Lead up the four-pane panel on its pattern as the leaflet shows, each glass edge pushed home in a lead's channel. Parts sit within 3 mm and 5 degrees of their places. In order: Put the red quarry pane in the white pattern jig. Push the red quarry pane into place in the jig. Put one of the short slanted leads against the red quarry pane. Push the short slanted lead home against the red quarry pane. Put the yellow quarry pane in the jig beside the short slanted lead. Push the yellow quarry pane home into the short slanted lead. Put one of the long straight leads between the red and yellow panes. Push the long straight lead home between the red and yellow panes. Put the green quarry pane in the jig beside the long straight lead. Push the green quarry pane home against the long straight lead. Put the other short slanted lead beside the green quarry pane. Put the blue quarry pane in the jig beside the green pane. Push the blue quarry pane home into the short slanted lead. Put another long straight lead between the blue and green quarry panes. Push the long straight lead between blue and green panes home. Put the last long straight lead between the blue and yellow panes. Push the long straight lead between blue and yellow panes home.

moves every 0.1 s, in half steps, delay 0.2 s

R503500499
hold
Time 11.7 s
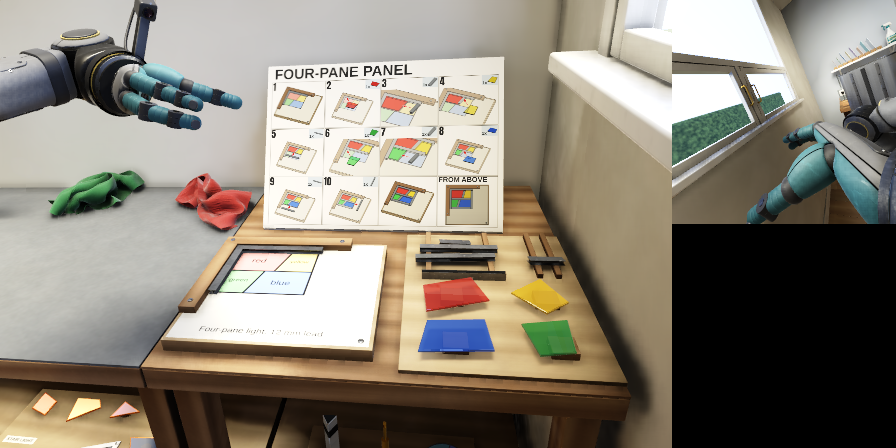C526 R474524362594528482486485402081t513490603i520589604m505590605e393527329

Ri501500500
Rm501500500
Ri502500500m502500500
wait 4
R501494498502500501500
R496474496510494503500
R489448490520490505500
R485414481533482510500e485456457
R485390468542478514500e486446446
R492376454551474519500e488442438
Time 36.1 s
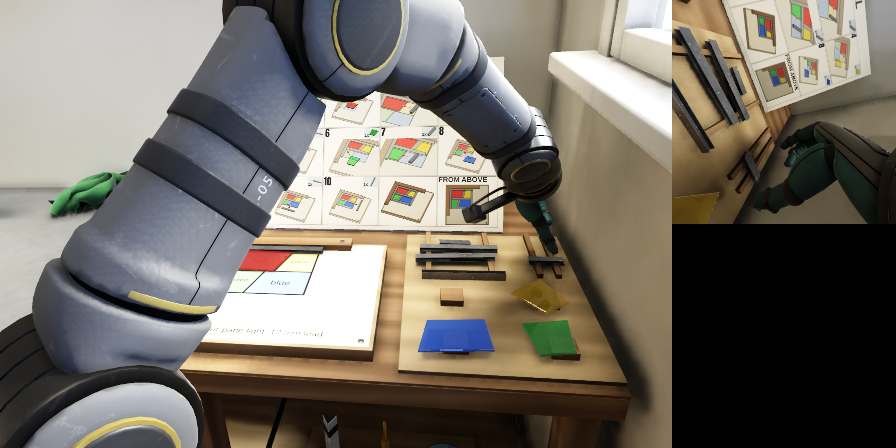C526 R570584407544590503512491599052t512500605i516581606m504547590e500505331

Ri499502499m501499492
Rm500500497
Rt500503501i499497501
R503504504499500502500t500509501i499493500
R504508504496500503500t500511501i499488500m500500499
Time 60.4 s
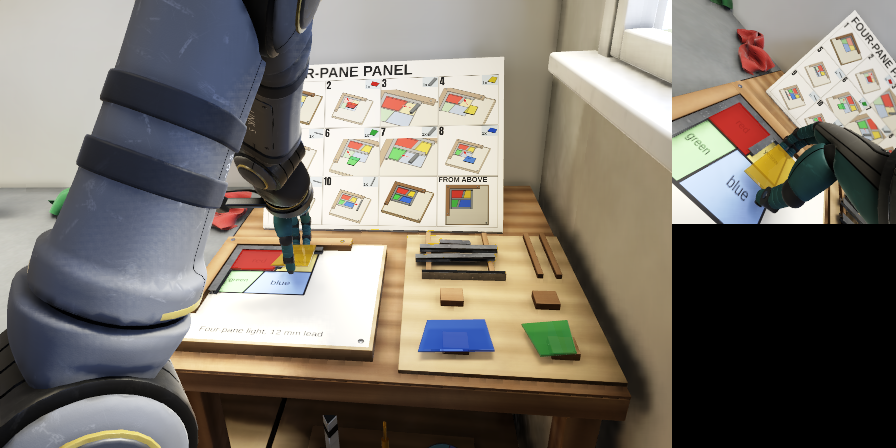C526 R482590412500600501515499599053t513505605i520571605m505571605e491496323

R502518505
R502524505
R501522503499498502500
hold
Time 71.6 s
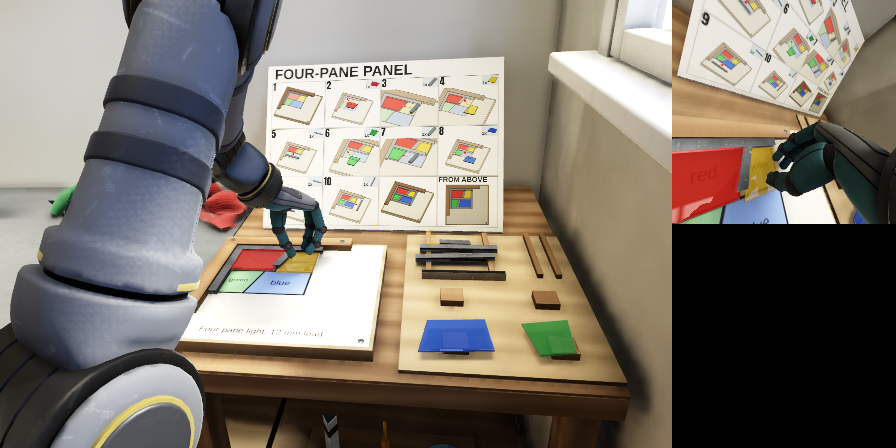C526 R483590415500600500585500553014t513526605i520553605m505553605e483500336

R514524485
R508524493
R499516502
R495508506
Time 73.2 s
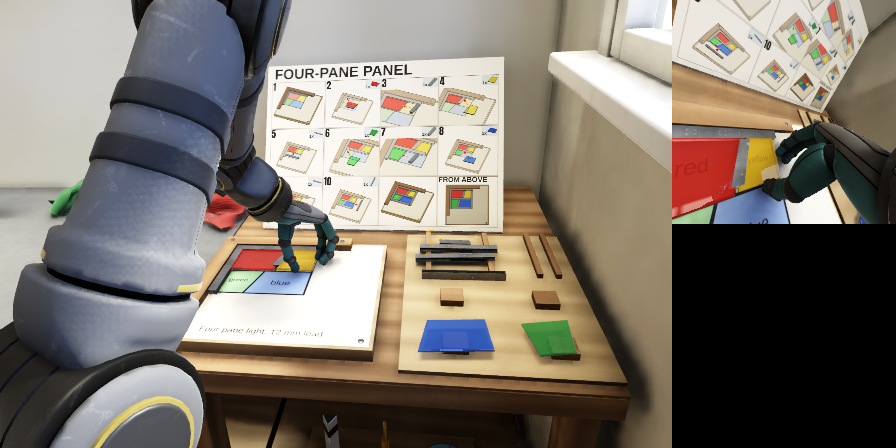C526 R486594414500600500585500553031t513518605i520561605m505561605e484501337

hold
hold
Ri500499500
hold
Rt501500500
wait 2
R502496496t501497500i500502500m500503500
R504488496t502497500i500503500
R511472496506500501500
R517454502514500503500t500499500e500476464
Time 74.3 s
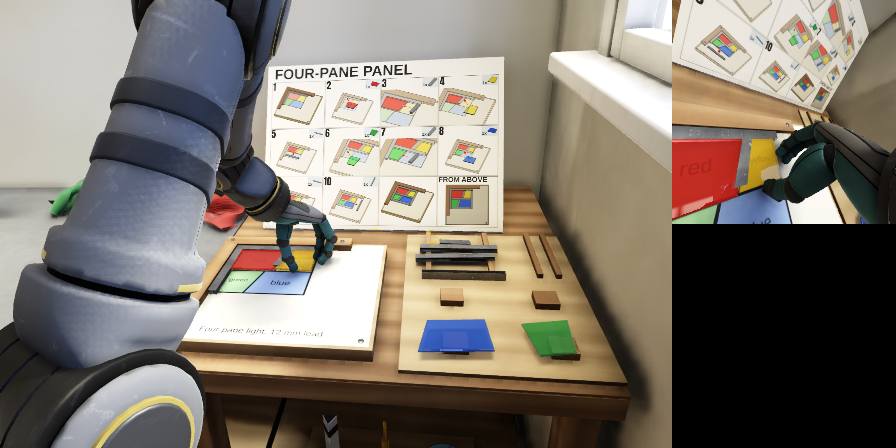C526 R485594414500600500585500553031t512517604i520561605m505561605e484501337

R529444505533500505500
R541444511549502509500
R558450518558502509500
R574456526559498507500
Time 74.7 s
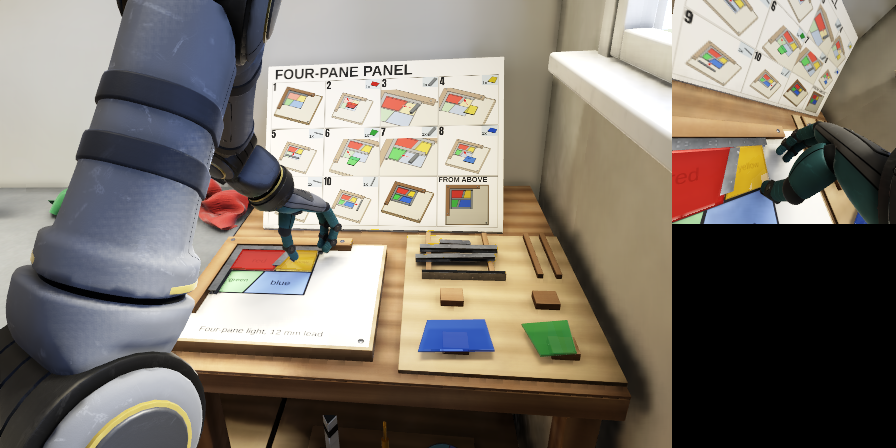C526 R488588414499600507585497553036t513515604i520564605m505563605e484498332

R592464534543486499500
R602472542529472487500
R601482543516456477500
R593492542511446470500
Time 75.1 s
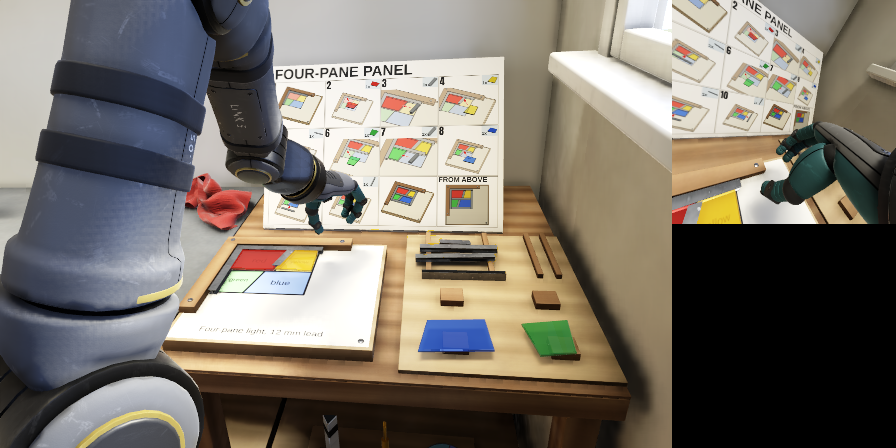C526 R498580419494592538585484551036t513515604i520564605m505564605e483494325

R581500535506440465500e595542489
R570506530507438463500
R562508528507440463500
R556510526508442466500
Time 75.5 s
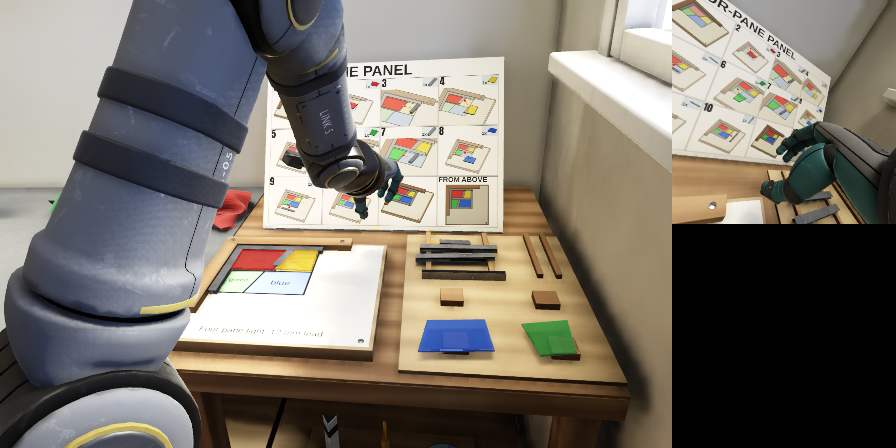C526 R514578426496590543565469570036t513515604i520564605m505564605e493497325

R549512522506448470500
R544516519504456473500
R536520513503468479500
R526526511503476486500
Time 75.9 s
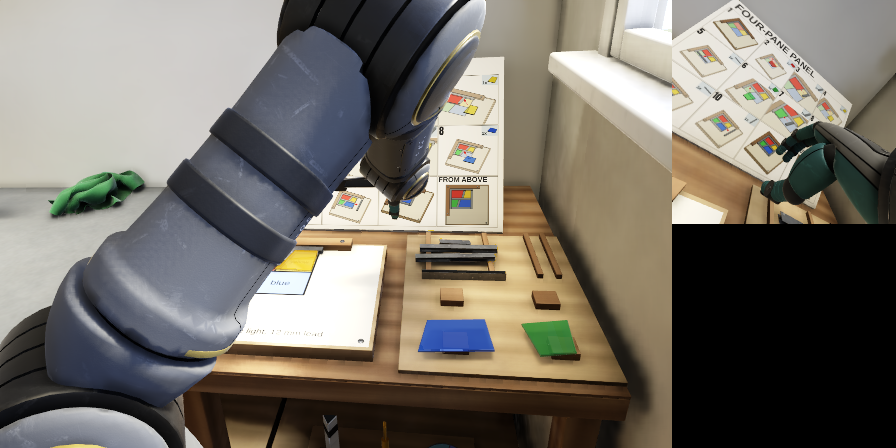C526 R523580431499589545531457585036t513515604i520564605m505564605e511509321

R515520505
hold
hold
hold
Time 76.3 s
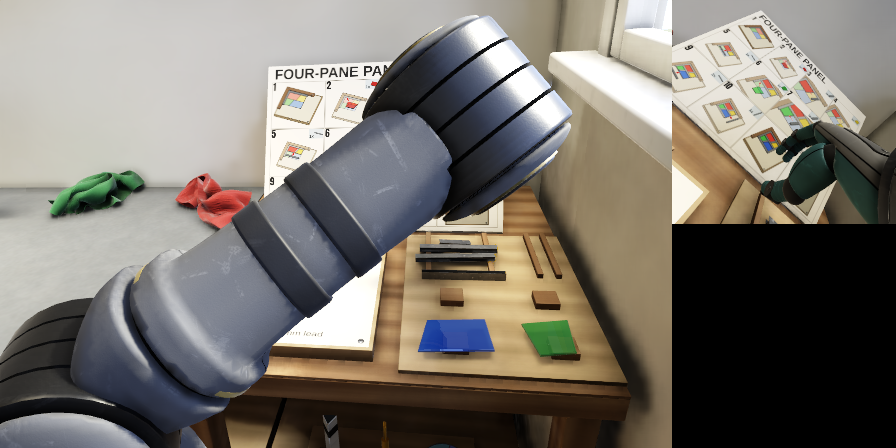C526 R528584433500589546513454588036t513515604i520564605m505564605e520520318

R499500502
hold
B497497500
B489487500
B480475500
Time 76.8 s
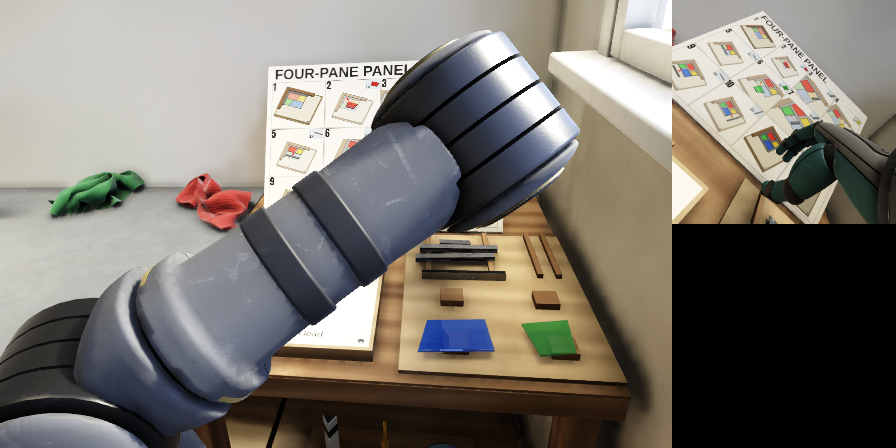C526 R528584433500588547513454588036t513515604i520564605m505564605e521521318

B474468500
B474469500
B481477500
B491489500
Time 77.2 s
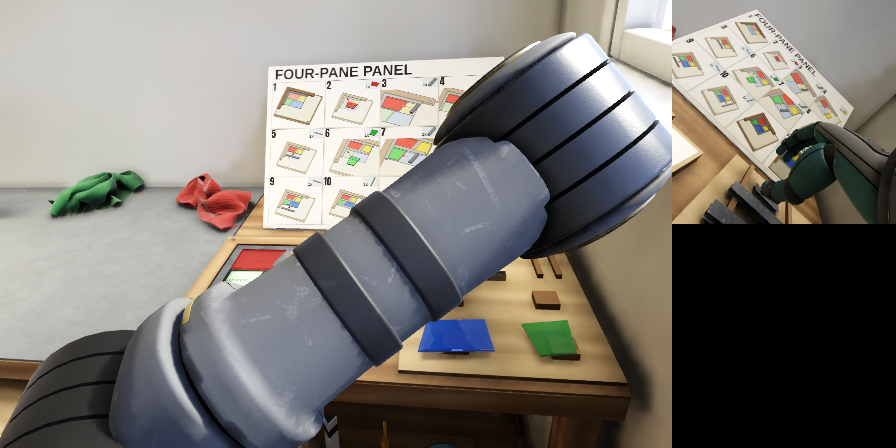C526 R538584423500588547513454588036t513515604i520564605m505564605e528521310

hold
hold
hold
hold
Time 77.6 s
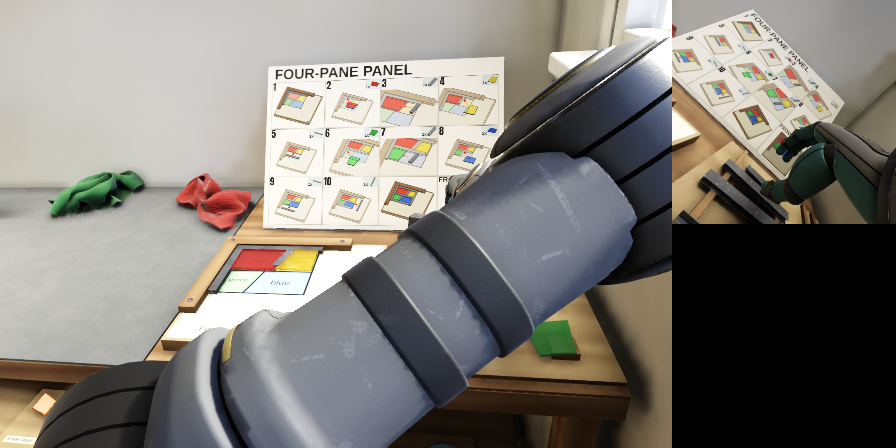C526 R541584419500588547513454588036t513515604i520564605m505564605e533521304

hold
R500500500
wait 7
R502500505486500502500t500505500i500495500m500495500
R505500512470502501500
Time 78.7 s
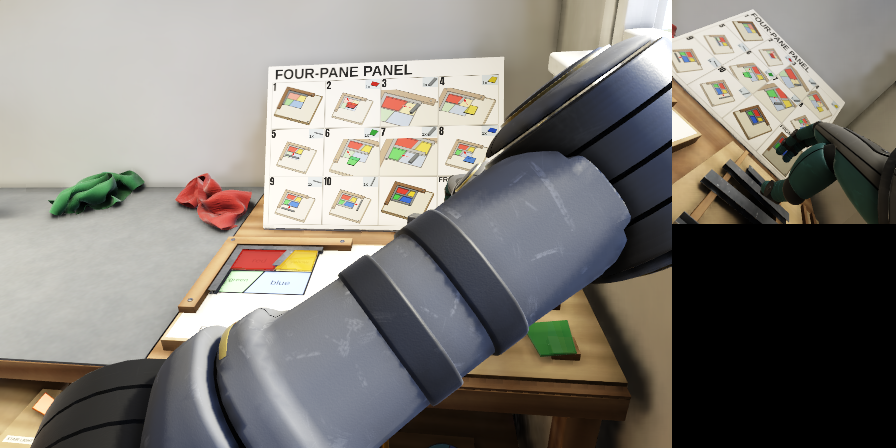C526 R541584419500588547513454588036t513515604i520564605m505564605e533521304

R508500520450502502500t500505500i500495500m500495500
R510496525439504501500t499504500i500496500m500496500
R510500525437504500500t500507499m500496499
R509508522445504499500t500501500m500498500
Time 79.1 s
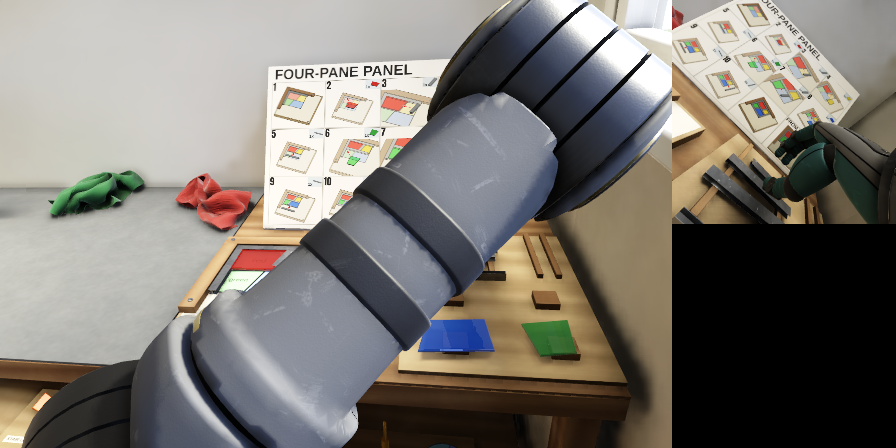C526 R542586420499595530513470595026t513520604i520559605m505558605e527516311

R506534514462504499500t500506499i500497499m500497499
R504556506t501514496i499492498m500493498
R502560501t500499500i500500501m500501500
R500548500498500499500i500502501
